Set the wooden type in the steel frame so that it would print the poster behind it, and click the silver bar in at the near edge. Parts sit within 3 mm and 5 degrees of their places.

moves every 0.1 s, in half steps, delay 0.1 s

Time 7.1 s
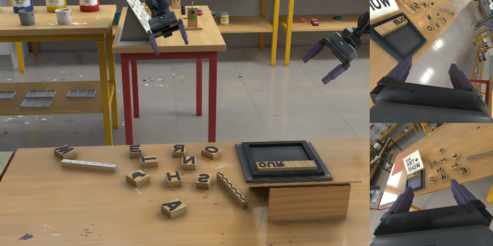C524 R489618662524551417405531492094e450513712 L601631635424564489452457577094e704596697

hold
B499497506
B498488520
B497477538
B496469551
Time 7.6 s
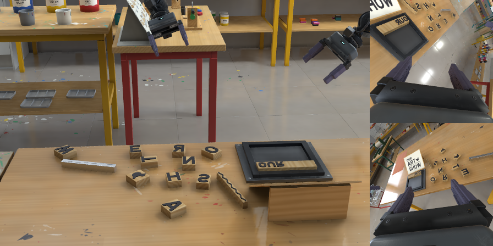C524 R489618658527551418406532488094e448513709 L603631636425564486449457575094e702595700

B496466556
B496468552
B497476541
B498487523
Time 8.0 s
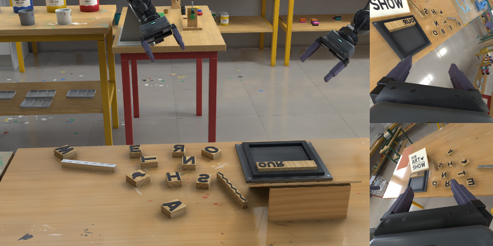C524 R487618642540551424409531473094e439513686 L602631639428564474438457565094e692595718

hold
hold
hold
hold
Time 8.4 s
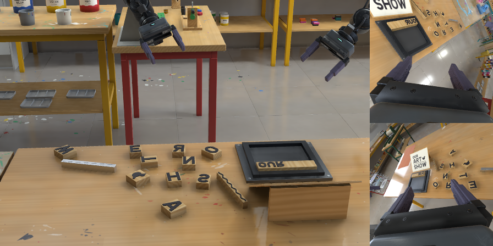C524 R487618640542551425410532471094e438513680 L603631640429564472436457564094e689596723

hold
hold
R495504478492494504469 L485506523502504502500
R488508453484486509500 L468514550506508504500
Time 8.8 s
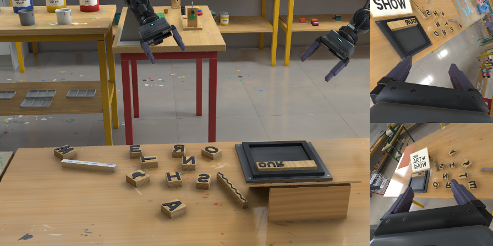C524 R487618640542550425410531470094e438513680 L603631640428564472436457564094e689595722

R482512425476480511500 L459518566508508506500
R478514405471476515500 L455516572508510506500
R477510397471476517500 L452514580510512508500
R475506395475480519500 L450512586510512508500
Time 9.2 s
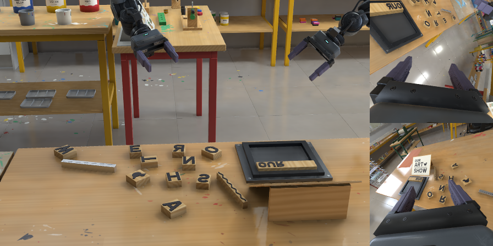C524 R483621622550540423414514451075e437519680 L593635655424563482443450566094e688597728

R475504395479484519500 L448506593510512510500
R475504397481486519500 L448502595512512509500e484512537
R473502397487488519500 L450498592512514509500
R469500397491492518500 L452492588511512512500
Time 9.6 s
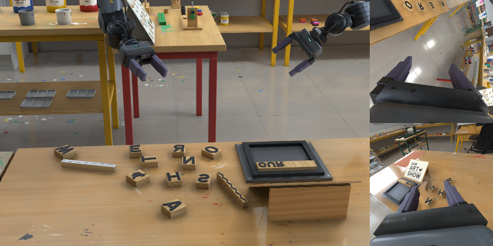C524 R478622598555535424421494439063e437526679 L582636676419558494453441566094e685600736

R467498395495496518500 L456488582511510512500
R467502399503498516500 L462486578508510510500
R465506400517500513500 L467484568508510508500
R468510405531504511500 L475486555506508508500
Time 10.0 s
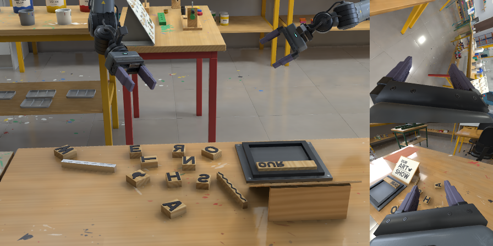C524 R470622575554541426425484436063e437533676 L572633694415552505463433564094e683601743

R481512439538506504500 L485492531504504506500
R497516478540504500500 L496498510
R504512498526502501500 L500500502
hold
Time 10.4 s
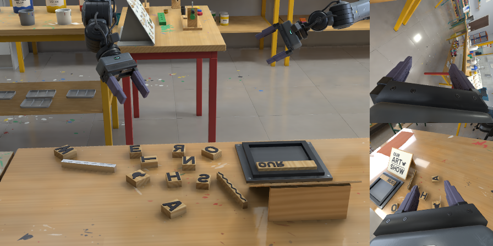C524 R467625564551559437423498436063e439539672 L570632699413549508467430563094e682601745

hold
hold
hold
R500506500e500506500 L500506498e496508502
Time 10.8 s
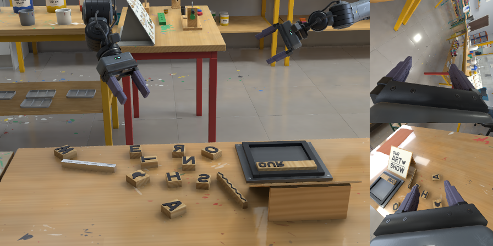C524 R467625564550562439423500436063e439539672 L570632699413549508467430563094e682601745

R500516500e500516500 L500516500e496520502
R500526500e500526500 L500526502e498528500
R500536500e500536500 L500534502e500536500
R500544500e500544498 L500544500e500540500
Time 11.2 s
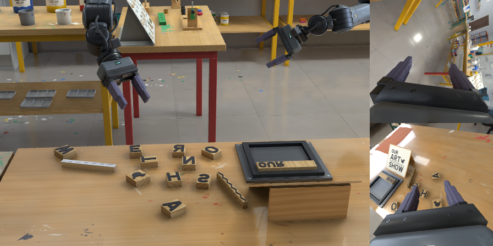C524 R467629564550562439423500436063e439542672 L570636699413549508467430564094e682605746

R500552500e502550498 L500554500e498542502
R500548500e502546498 L500548500e498540502
R500542502e500540498 L500540500e500540500
R498536500e500538500 L500538500e500540500
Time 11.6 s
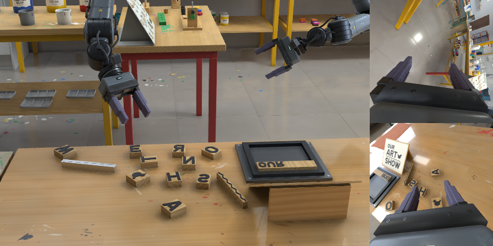C524 R468640564550562439423500436063e440553671 L570647699413549508467430564094e682614746

R498540500e500540500 L500540500e500540500
R500540500e500540500 L500538500e500540500
R502540500e500540500 L500540500e500540500
R500538500e500538500 L500538500e500540500
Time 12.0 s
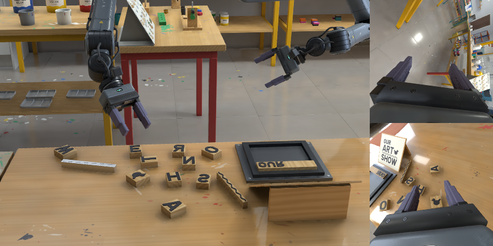C524 R467649564550562439423500436063e440561671 L570656699413549508467430564094e682623746

R500538500e500540500 L500538500e500540500
R500538500e500540500 L500540500e500540500
R500542500e500540498 L500542500e500540500
R500538498e500540498 L500540500e500540500
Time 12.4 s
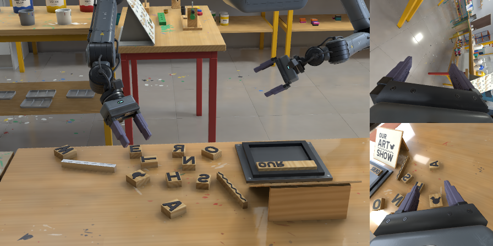C524 R467658564550562439423500436063e440570671 L570665699413549508467430563094e682632746

R500540500e500542500 L500540500e500540500
R500542502e500540500 L500540500e500540500
R500538500e500538500 L500538500e500540500
R500536498e500538500 L500538500e500540500
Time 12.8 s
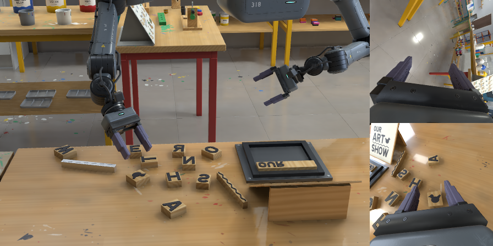C524 R467667564550562439423500436063e440579671 L570674699413549508467430563094e682641746

R500536500e500538500 L500536500e500540498
R500530500e498534502 L500530500e502540498
R498522500e498524502 L500520500e502530498
L500510500e502514498
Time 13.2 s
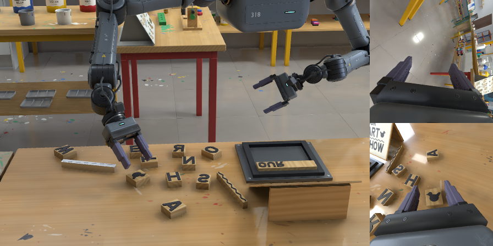C524 R467674564550562439423500436063e440587672 L570681699413549508467430563094e682649746

hold
hold
hold
R502522504
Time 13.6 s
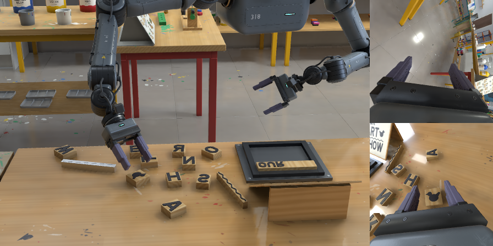C524 R467674564550562439423500436063e439588672 L570681699413549508467430563094e682651746

R502542504500498498500
R502548502
R502540500500500500500
R500522500
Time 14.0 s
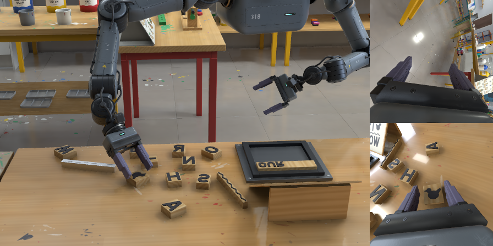C524 R468683565551561440424501435063e441593670 L570681699413549508467430563094e682651746

R498508500
hold
R500500500500500500475 L500500500
hold
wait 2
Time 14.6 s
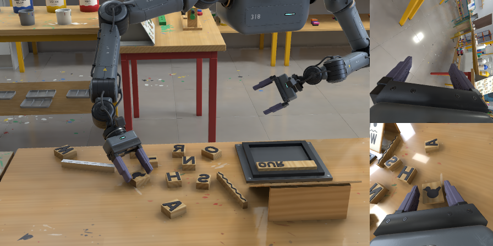C524 R468684565551561440423500436063e441595670 L570681699413549508467430563094e682651746

hold
hold
hold
hold
R500470500
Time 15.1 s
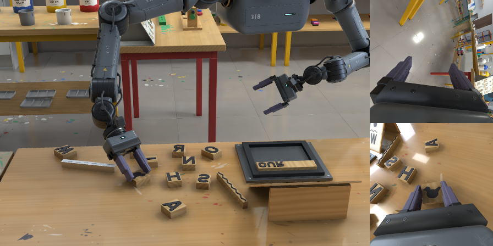C524 R467684565551561440423500436048e441595670 L570681699413549508467430563094e682651746

R506440502500502500500
R534436506500506500500
R569452513500510500500
R591474520500512500500
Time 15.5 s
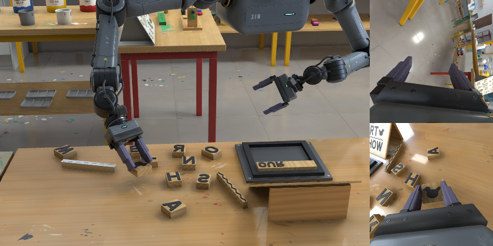C524 R471675565549561438422500438048e439588672 L569681699413549508467430564094e682651746

R597492521500514498500
R599498521500514498500
R599498519500514500500
R599498519500514500500
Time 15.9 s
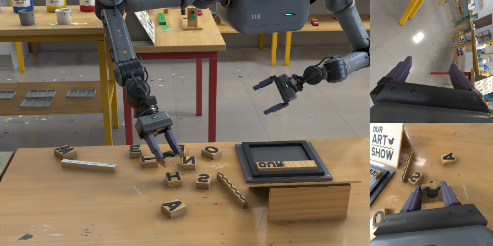C524 R489671569544561434416500445048e438584674 L570681699413549508467430563094e682651746

R599498521500514500500
R599500521500514500500
R599498521500516500500
R599498519500516500500
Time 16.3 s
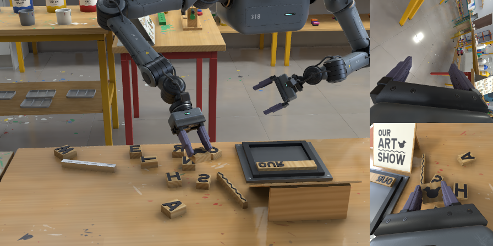C524 R513671574535561429410500456048e440592670 L570681699413549508467430563094e682651746

R599498519500514500500
R599498521500514500500
R597498521500516500500
R599500521500516500500
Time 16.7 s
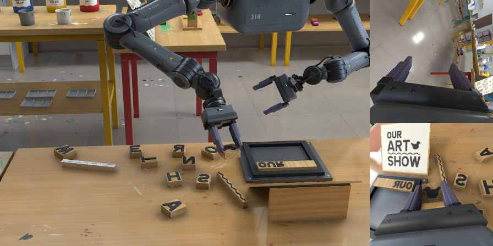C524 R535670579527561426406500466048e448607664 L570681699413549508467430564094e682651746

R599500521500514500500e570574461
R599498521500514500500e578566458
R597498521500516500500
R599498521500516500500
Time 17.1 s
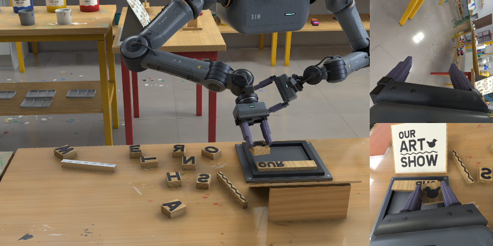C524 R557670584518561423403500477048e463623655 L570681699413549508467430563094e682651746

R599498521500514500500
R595502520500514500500
R589508518500514500500
R561518513500510500500
